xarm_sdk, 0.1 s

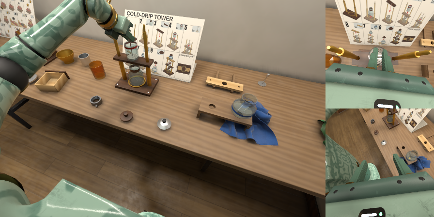R 360 -186 1230, 19 71 -68, 96 -26 -1, 69. L 671 361 1049, 65 -10 -76, -16 -99 0, 12. Base. Camera 153 26 1329, 59 22 -78, 35 -94 0
right.set_servo_cartesian([359.8, -185.8, 1230.1, -179.4, -47.4, 74.3])
right.set_gripper_position(530)
left.set_servo_cartesian([670.5, 361.1, 1049.0, -179.7, -40.8, -9.5])
left.set_gripper_position(92)
base.move(0.0, 0.0, 0.0)

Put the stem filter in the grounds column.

right.set_servo_cartesian([359.8, -186.0, 1229.9, -179.4, -47.3, 74.2])
left.set_servo_cartesian([670.2, 360.8, 1045.4, -179.7, -40.8, -9.5])
left.set_gripper_position(0)
base.move(-0.1, -0.1, 0.0)
